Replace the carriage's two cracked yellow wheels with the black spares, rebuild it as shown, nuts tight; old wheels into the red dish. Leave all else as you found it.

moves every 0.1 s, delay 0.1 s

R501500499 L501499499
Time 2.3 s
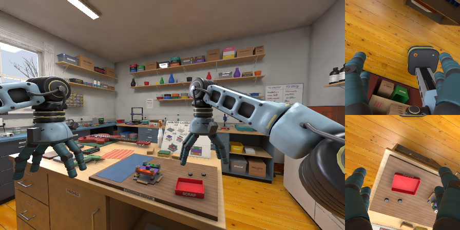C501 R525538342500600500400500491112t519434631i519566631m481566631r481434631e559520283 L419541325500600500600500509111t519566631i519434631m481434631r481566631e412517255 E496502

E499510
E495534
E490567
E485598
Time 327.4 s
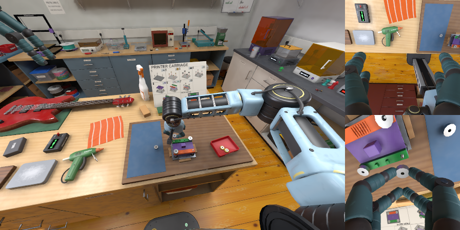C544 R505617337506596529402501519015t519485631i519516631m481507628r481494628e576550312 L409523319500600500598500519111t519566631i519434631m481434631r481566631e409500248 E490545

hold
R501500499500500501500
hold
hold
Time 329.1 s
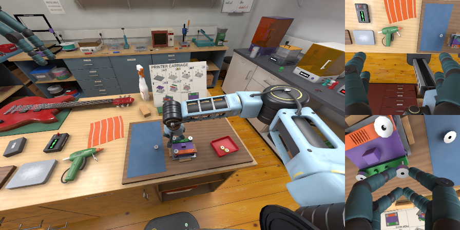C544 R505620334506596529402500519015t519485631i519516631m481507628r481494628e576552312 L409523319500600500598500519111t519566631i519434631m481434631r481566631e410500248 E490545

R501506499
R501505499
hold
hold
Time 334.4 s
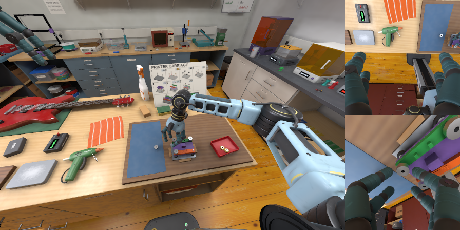C544 R502621327489596474591500459029t519477631i519523631m481522631r481477631e577564310 L409523319500600500598500519111t519566631i519434631m481434631r481566631e409500248 E490545

R509499498500427500500e471491508
R509500500500427500500
R508499502500427500500
R507499504500427500500
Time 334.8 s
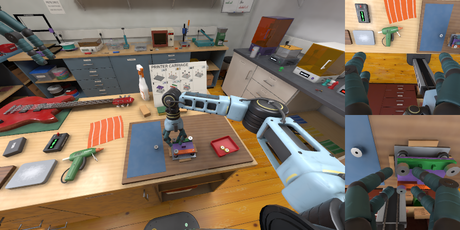C544 R505621327512596473592500540029t519477631i519523631m481522631r481477631e569561312 L409523319500600500598500519111t519566631i519434631m481434631r481566631e410499248 E490545

R506499505500427500500
R505500506500427499500
R503499506500427499500
R502499507500427499500
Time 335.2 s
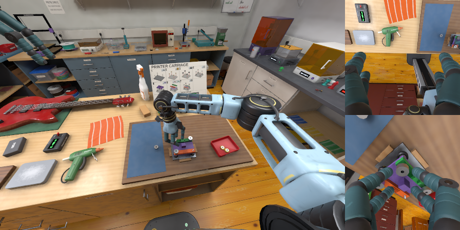C544 R507621329527596491533500595029t519477631i519523631m481522631r481477631e565558313 L409523319500600500598500519111t519566631i519434631m481434631r481566631e410499248 E490545

R501499507500427500500
R499500507500427500500
R498501506500427500500
R496502505500427499500
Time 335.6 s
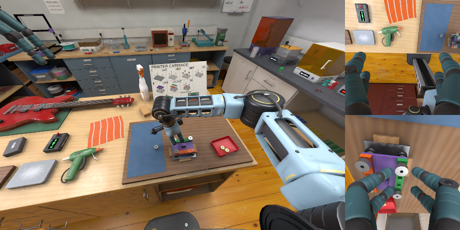C544 R507621333525596514452500588029t519477631i519523631m481522631r481477631e569555313 L409523319500600500598500519111t519566631i519434631m481434631r481566631e410500248 E490545

R495503503500431499500
R496502502500450499500
R498501500500472500500
hold
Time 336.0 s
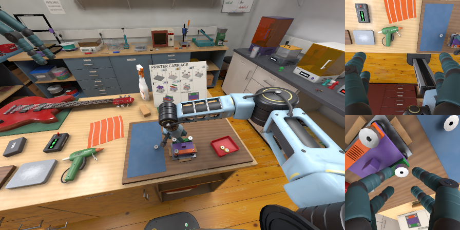C544 R505622334512596527408500540029t519477631i519523631m481522631r481477631e573553312 L409523319500600500598500519111t519566631i519434631m481434631r481566631e410500249 E490545

hold
hold
hold
R501500499500498500500t500510500i500494500m500495500r500506500
R501501500500497500500
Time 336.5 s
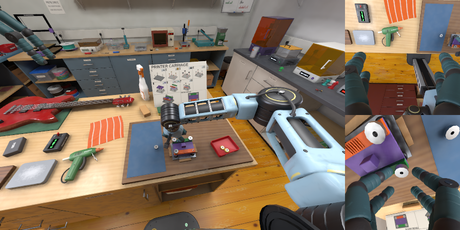C544 R505622334509596528405500531029t519478631i519523631m481522631r481478631e575553312 L409523319500600500598500519111t519566631i519434631m481434631r481566631e410500249 E490545

R501501500500497500500t500505500i500494500m500495500r500506500
Rt500498500i500494500m500495500r500506500
Rt500503499i500496499m500497499r500503499
R501500499500504500500t500510497i500489496m500490496r500510496
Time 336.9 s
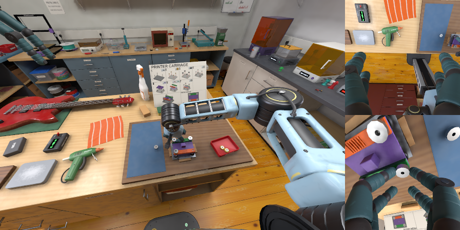C544 R505622335508596528404500528018t519483631i519517632m481517631r481484631e575553312 L409523319500600500598500519111t519566631i519434631m481434631r481566631e409500249 E490545

R503500498500523500500t500515494i500483492m500483492r500516492
R505500496500545500500t500516494i500480491m500483492r500517492
R506500495500563500500t500515494m500489495r500511495
R505500493500571500500i500480491
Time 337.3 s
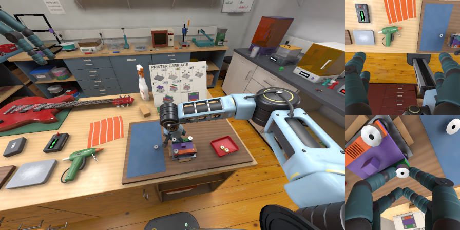C544 R506622334516596524417500555015t519485631i519516631m481506627r481495627e571555313 L409523319500600500598500519111t519566631i519434631m481434631r481566631e409499249 E490545

R504500492501573500500
R503500492501574499500
R501500491501574499500
R500500491500574500500
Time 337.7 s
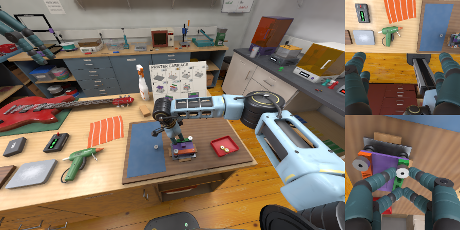C544 R508623332528596507474500596015t519485631i519515631m481506627r481495627e566557313 L409523319500600500598500519111t519566631i519434631m481434631r481566631e410500249 E490545

R498500492500574500500
R497500493500574500500
R495500494500575500500e510507498
R494500495500575500500
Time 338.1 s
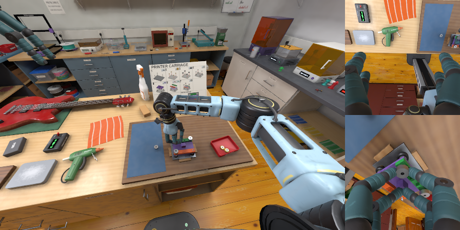C544 R507623328525596484554500584015t518485631i519516631m481506627r481495627e566561313 L409523319500600500598500519111t519566631i519434631m481434631r481566631e410500249 E490545

R493500496500575500500
R493500498500575500500
R493500500500574500500
R493500502500574500500
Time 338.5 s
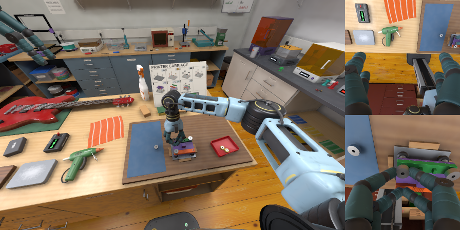C544 R504623327502596471600500505015t518485631i519516631m481506627r481495627e574564311 L409523319500600500598500519111t519566631i519434631m481434631r481566631e410500249 E490545

R494499503500575500500
R494499505500575500500
R496500506500575501500
R497500507500574501500
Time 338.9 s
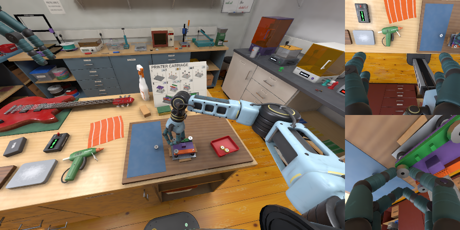C544 R501623328481596480570499429015t518485631i519516631m481506627r481495627e583565309 L409523319500600500598500519111t519566631i519434631m481434631r481566631e410500249 E490545

R499499507500574501500
R500499508500574501500
R502500507501575501500e508497497
R503500507501574501500
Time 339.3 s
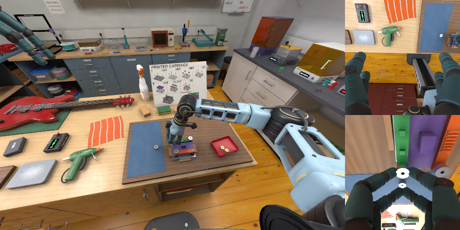C544 R500623331472596498505500400015t518485631i519516631m481506627r481495627e588565307 L409523319500600500598500519111t519566631i519434631m481434631r481566631e410500249 E490545

R505499506501574501500
R506499505501570501500
R504499503501551501500
R503499501501529501500
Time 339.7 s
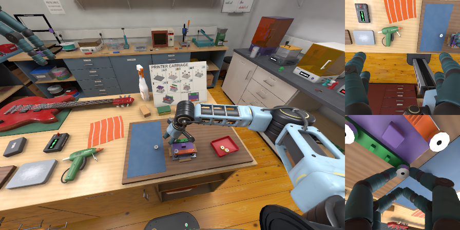C544 R501623333480596520429500429015t518485631i519516631m481506627r481495627e587565307 L409523319500600500598500519111t519566631i519434631m481434631r481566631e410500248 E490545

hold
R501500499500504500500
R500500499
hold
